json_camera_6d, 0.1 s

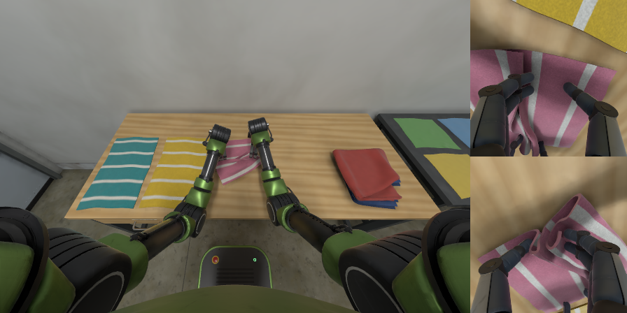R 108 -25 889, -3 68 73, -24 71 -67, 47, tips 0 -32 145, 12 32 146, -12 32 147. L -77 -17 876, 1 58 81, -24 -79 56, 45, tips 0 32 145, 12 -31 147, -12 -30 146. Base. Head 0 54. Camera 1534, 0 -58 -81
{"right": {"position": [0.108, -0.025, 0.889], "rotation": [0.971, 0.193, -0.139, -0.236, 0.707, -0.667], "gripper": 0.047, "thumb": [0.000, -0.032, 0.145], "index": [0.012, 0.032, 0.146], "middle": [-0.012, 0.032, 0.147]}, "left": {"position": [-0.077, -0.017, 0.876], "rotation": [-0.970, 0.202, -0.137, -0.244, -0.789, 0.564], "gripper": 0.045, "thumb": [0.000, 0.032, 0.145], "index": [0.012, -0.031, 0.147], "middle": [-0.012, -0.030, 0.146]}, "base": [0.000, 0.000, 0.000], "head": [0.001, 0.950]}

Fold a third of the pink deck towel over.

{"right": {"position": [0.108, -0.017, 0.886], "rotation": [0.983, 0.147, -0.106, -0.180, 0.731, -0.658], "gripper": 0.068, "thumb": [0.000, -0.045, 0.145], "index": [0.012, 0.039, 0.147], "middle": [-0.012, 0.043, 0.146]}, "left": {"position": [-0.077, -0.018, 0.876], "rotation": [-0.970, 0.202, -0.137, -0.244, -0.789, 0.564], "gripper": 0.046, "thumb": [0.000, 0.033, 0.145], "index": [0.012, -0.031, 0.147], "middle": [-0.012, -0.031, 0.146]}, "base": [0.000, 0.000, 0.000], "head": [-0.002, 0.950]}
